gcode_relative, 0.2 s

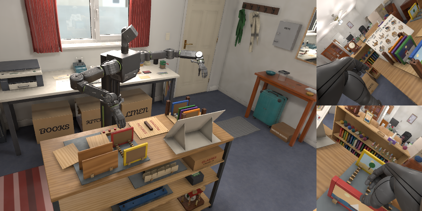R 424 -495 176, 8 16 -98, 89 -45 0, 21, tips 12 22 105, 18 56 105, 3 56 105, -10 57 102, -23 59 92. L 622 423 316, 15 -15 -98, -69 69 -21, 81, tips 13 10 103, 18 -89 104, 3 -90 105, -11 -90 102, -24 -88 86. Base. Camera 1238 -1546 1079, -41 77 -48, 86 51 9

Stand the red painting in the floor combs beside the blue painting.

T1 G91 G1 X-0.7 Y-0.6 Z-4.6 A0.0 B0.0 C0.0 S21.7
T2 G91 G1 X0.3 Y-0.1 Z-0.2
